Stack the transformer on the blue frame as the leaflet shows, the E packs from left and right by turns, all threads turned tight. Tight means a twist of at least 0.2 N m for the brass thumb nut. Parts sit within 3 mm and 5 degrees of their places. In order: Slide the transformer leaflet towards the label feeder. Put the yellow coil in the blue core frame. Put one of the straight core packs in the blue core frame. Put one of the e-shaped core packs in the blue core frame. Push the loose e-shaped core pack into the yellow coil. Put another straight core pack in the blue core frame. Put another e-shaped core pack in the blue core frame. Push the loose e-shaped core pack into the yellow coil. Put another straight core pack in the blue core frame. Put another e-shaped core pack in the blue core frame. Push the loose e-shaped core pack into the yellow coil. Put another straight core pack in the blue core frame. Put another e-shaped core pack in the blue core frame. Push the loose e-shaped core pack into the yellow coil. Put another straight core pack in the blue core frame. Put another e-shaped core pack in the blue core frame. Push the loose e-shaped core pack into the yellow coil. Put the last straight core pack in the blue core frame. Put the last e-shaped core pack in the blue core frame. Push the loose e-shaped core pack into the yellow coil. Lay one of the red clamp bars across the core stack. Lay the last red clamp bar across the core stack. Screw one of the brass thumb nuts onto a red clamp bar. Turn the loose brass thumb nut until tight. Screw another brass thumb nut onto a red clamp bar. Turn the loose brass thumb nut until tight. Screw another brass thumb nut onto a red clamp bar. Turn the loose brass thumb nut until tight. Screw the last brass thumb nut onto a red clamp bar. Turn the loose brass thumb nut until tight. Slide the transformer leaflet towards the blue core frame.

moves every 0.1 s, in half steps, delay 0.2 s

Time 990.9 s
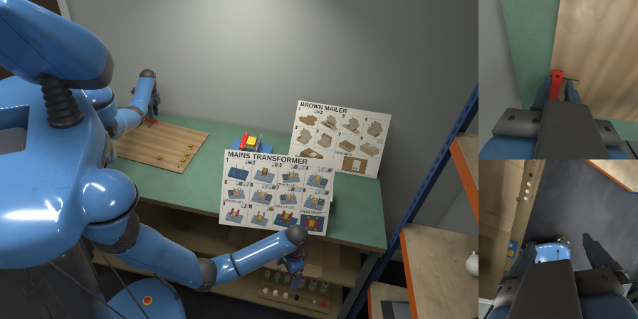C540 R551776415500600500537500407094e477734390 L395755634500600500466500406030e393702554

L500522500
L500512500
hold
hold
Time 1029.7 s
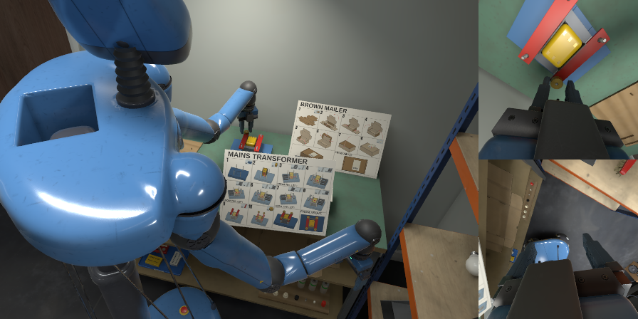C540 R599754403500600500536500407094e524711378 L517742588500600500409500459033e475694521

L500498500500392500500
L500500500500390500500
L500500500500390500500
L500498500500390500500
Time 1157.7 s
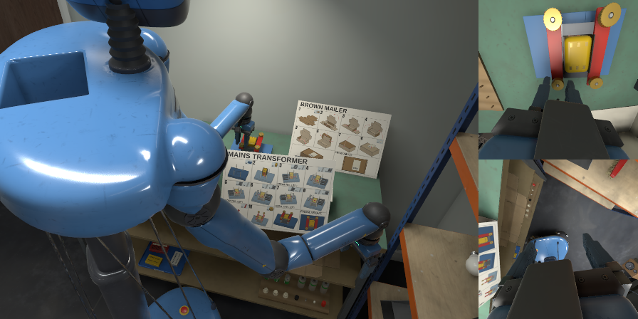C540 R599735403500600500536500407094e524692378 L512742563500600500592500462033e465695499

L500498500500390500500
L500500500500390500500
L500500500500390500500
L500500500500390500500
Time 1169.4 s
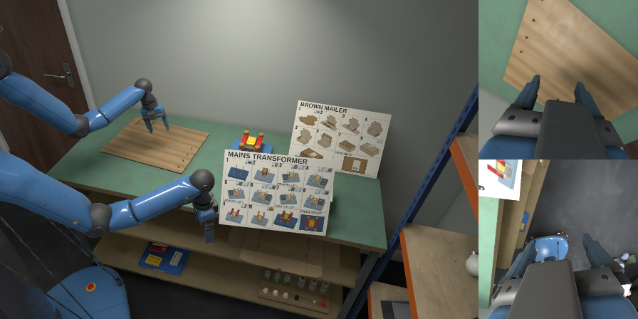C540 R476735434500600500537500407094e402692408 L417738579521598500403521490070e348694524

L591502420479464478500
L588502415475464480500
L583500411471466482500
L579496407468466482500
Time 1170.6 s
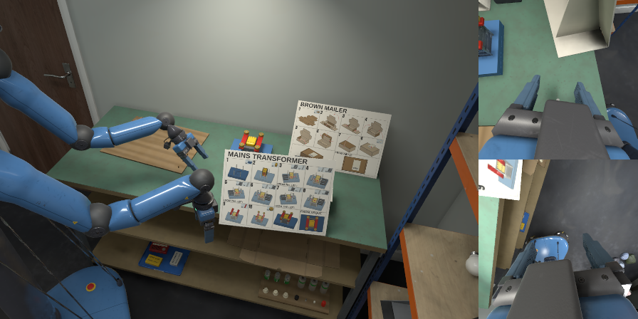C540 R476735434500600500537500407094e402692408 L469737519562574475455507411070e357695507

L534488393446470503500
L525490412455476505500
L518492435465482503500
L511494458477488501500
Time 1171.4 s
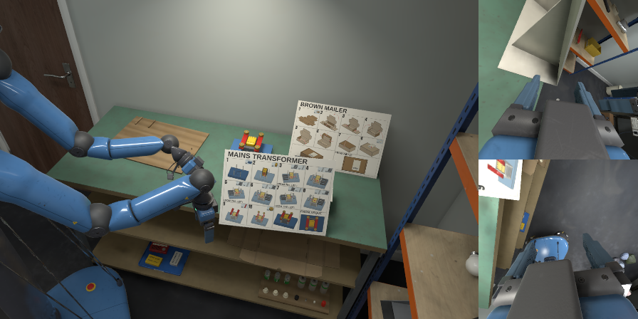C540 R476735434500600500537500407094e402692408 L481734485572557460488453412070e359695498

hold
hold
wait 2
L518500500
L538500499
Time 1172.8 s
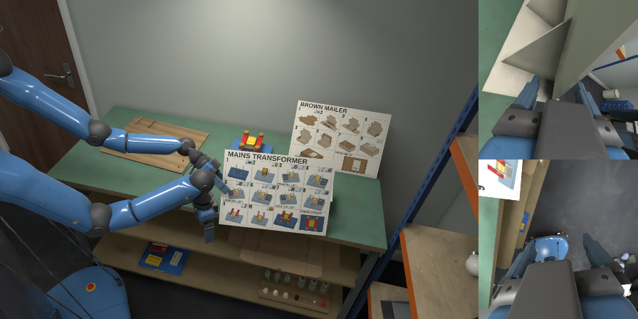C540 R476735434500600500537500407094e402692408 L497734482572555459489450414070e378682498

L500500500500500500460
L500498500500500500460
L500500500
hold
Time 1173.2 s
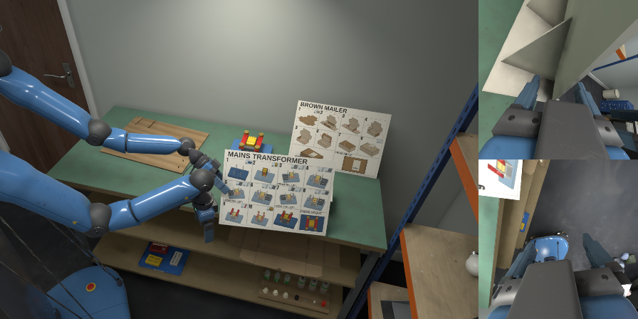C540 R476735434500600500537500407094e402692408 L497734482572555459489450414070e378681498

L500498500500500500460
L500498500500500500460
L499498499500500500468
hold
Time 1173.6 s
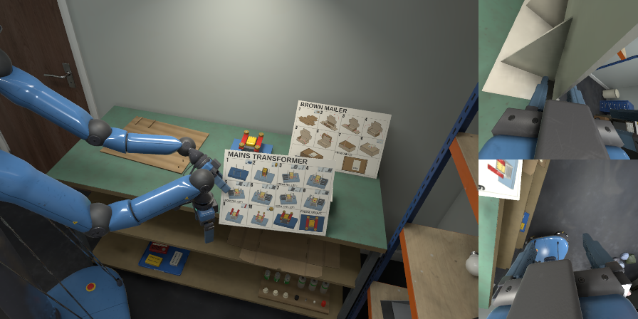C540 R476735434500600500537500407094e402692408 L497734482572555459489450414032e378681498

hold
L499502501
hold
hold
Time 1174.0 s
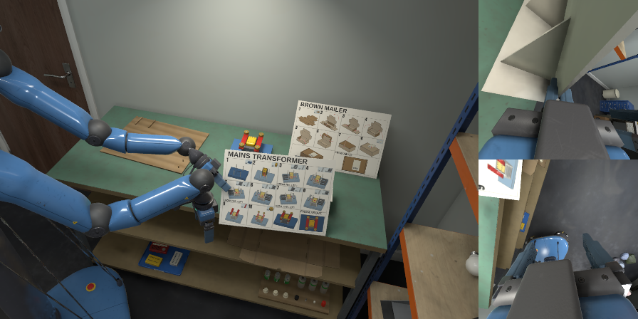C540 R476735434500600500537500407094e402692408 L497734481572555459489450414007e378682498

hold
L481502518500502500500
L464502534500504500500
L454502545500504500500
L451500548500504500500
L451500548500504500500
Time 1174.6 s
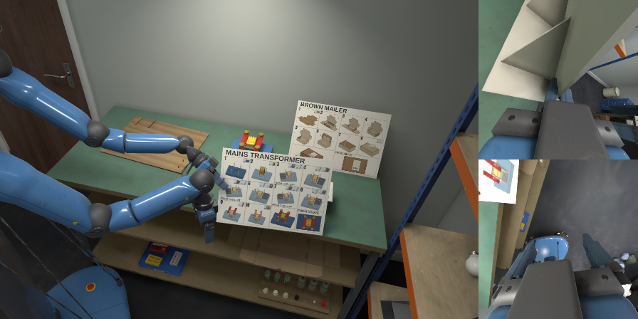C540 R476735433500600500537500407094e402692408 L494734485571556457488450414008e374685500

L453500546500502500500
L453500546500502500500
L451500548500504500500
L451500548500504500500
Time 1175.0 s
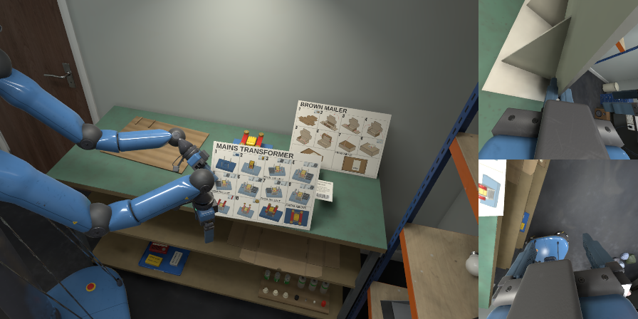C540 R476735434500600500537500407094e402692408 L483734495569556455485450415008e365691504

L453500546500504500500
L453500546
L453500546500502500500
L457498542501504499500
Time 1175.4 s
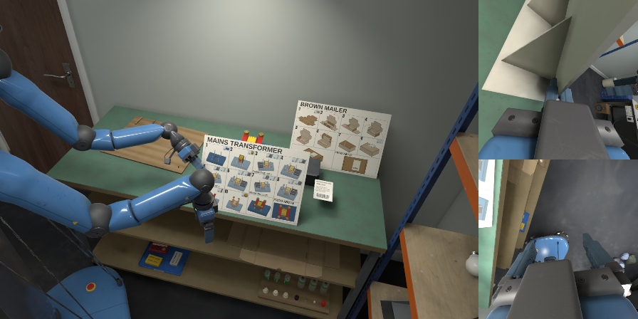C540 R476735433500600500537500407094e402692408 L473734505567556452481450415007e358695507

L465498536
L480498519499502499500
L495498506500500500538
hold
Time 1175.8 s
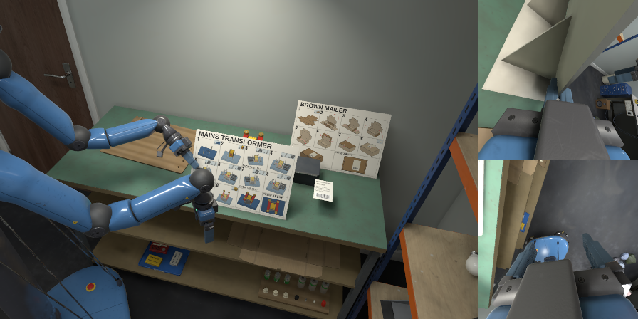C540 R476735434500600500537500407094e402692408 L464734514566556450479450416007e352697509

hold
hold
hold
hold
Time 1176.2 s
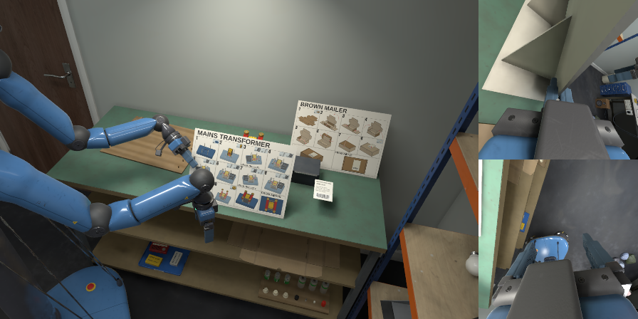C540 R476735434500600500537500407094e402692408 L463734515566556450479450416014e352697510

hold
hold
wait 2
L479500505
L458500511
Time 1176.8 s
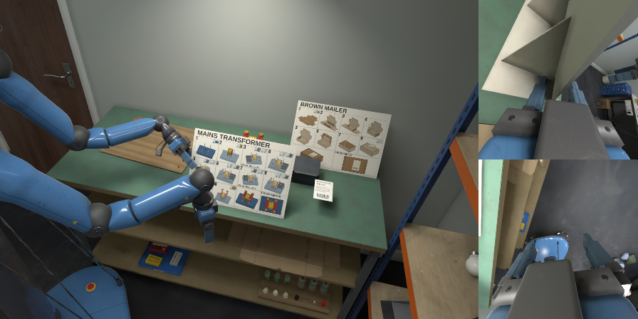C540 R476735434500600500537500407094e402692408 L463734515566556450479450416045e352697510

L445500513
L443498513
L450498511
L462500509
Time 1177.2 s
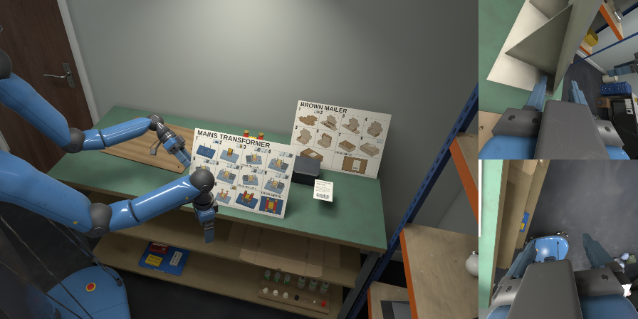C540 R476735434500600500537500407094e402692408 L456734516566556450479450416045e346700508

L479500505
hold
hold
hold
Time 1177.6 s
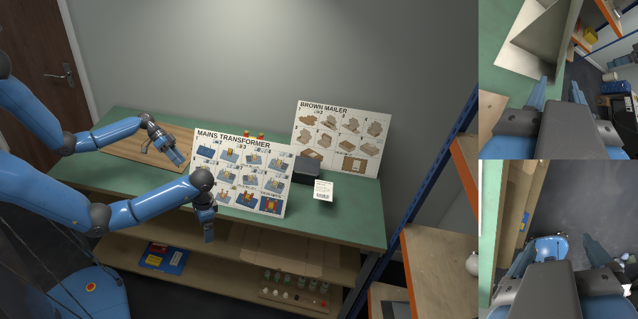C540 R476735434500600500537500407094e402692408 L447734519566556450479450416045e339702507

hold
hold
hold
hold
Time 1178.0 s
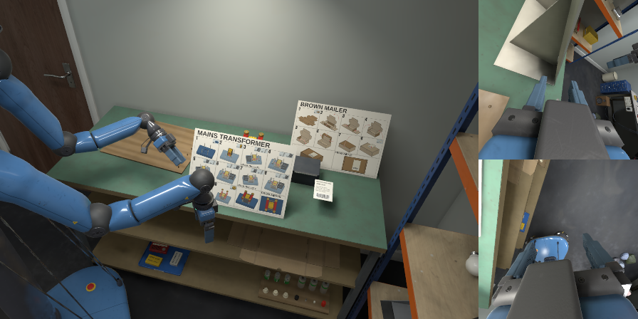C540 R476735434500600500537500407094e402692408 L447734519566556450479450416045e339702507

hold
hold
hold
hold
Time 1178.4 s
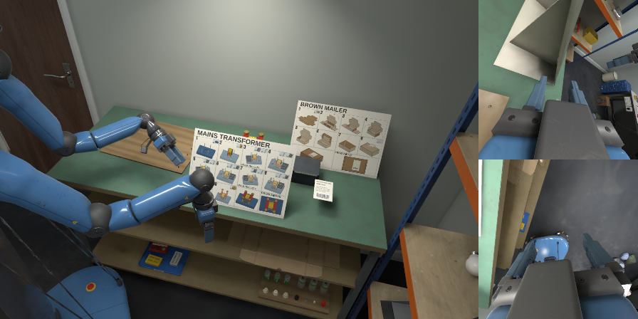C540 R476735434500600500537500407094e402692408 L447734519566556450479450416045e339702507

hold
hold
hold
hold
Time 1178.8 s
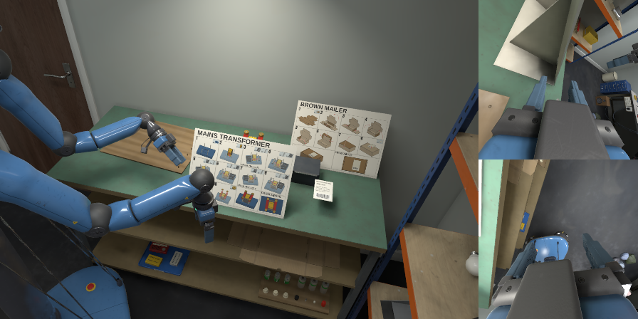C540 R476735434500600500537500407094e402692408 L447734519566556450479450416045e339702507

done
